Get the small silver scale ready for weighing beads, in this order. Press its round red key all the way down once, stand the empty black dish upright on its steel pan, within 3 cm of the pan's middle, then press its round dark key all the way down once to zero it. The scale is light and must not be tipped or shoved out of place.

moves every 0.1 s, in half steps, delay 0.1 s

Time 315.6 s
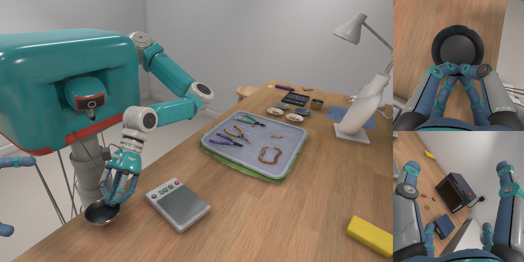C530 R434555307600507494494498400126t500427623i572500623m500572623r428500623e321590326 L456601353477574437416453474005t500509622i508500623m500491622r492500623e506573447

L576450523504484499500
L583464526506484499500
L585476527504484499500t500492496i487500493m499511494r512500493
L588488529504484499500t500494497i489500494m499510495r511500494
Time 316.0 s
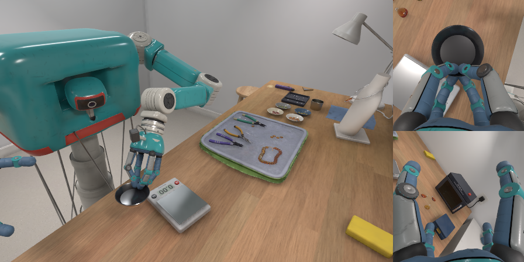C530 R434555307600507494494498400126t500427623i572500623m500572623r428500623e321590326 L472594357485576437419454464005t500509622i508500623m500491622r492500623e512568453

L588504529504484499500m499510495
L583516528505484497500m499510495
L570528522505484497500m499510494
L550534516504486499500
